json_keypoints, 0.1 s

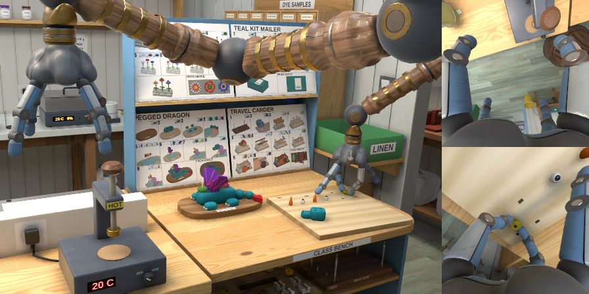R 416 -624 896, 0 0 -100, 87 -49 0, 22, tips 0 -20 180, 140 0 163, 0 21 180, -146 0 158. L 675 449 1257, 0 0 -100, 0 -100 0, 195, tips 0 110 179, 110 0 179, 0 -110 179, -110 0 179. Base. Camera -66 1056 1490, 51 -82 -26, -84 -54 4
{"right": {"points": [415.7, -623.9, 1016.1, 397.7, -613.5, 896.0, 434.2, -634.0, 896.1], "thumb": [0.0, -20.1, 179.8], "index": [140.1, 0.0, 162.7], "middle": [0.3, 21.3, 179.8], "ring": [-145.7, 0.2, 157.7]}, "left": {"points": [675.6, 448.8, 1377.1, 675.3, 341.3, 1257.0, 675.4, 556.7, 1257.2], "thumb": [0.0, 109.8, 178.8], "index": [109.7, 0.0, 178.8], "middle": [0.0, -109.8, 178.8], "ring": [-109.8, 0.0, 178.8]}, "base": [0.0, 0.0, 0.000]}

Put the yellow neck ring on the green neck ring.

{"right": {"points": [415.8, -624.2, 1014.0, 399.4, -614.6, 893.9, 432.9, -633.4, 894.0], "thumb": [0.0, -18.9, 178.2], "index": [143.1, 0.0, 159.7], "middle": [0.2, 19.0, 178.2], "ring": [-140.7, 0.2, 161.7]}, "left": {"points": [675.8, 448.4, 1377.2, 675.5, 340.9, 1257.1, 675.6, 556.3, 1257.3]}, "base": [0.0, 0.1, 0.000]}
